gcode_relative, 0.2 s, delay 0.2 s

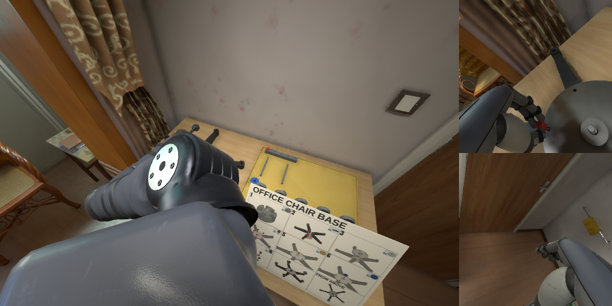R 462 -312 498, 0 0 -100, 100 0 0, 96, tips 15 -12 123, 21 106 124, 4 106 125, -13 107 122, -28 104 102. L 2 681 89, 2 2 -100, 64 -76 0, 6, tips 14 -34 124, 24 -57 126, 6 -55 126, -10 -43 56, -22 -42 51. Base. Head 72 48. Camera 75 75 736, 21 63 -74, 95 -32 0

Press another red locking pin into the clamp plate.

T2 G91 G1 X-0.6 Y-1.3 Z-2.1 A0.0 B0.0 C0.0 S0.0
T2 M100 (thumb) 1.2 0.8 0.7
